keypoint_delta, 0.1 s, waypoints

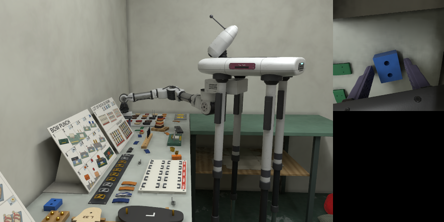R -315 494 1966, -1 100 0, -100 -1 -6, 58. Base. Camera 516, 0 18 98, 100 1 0

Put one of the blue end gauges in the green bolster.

R500499500460500498540500503 B500500500
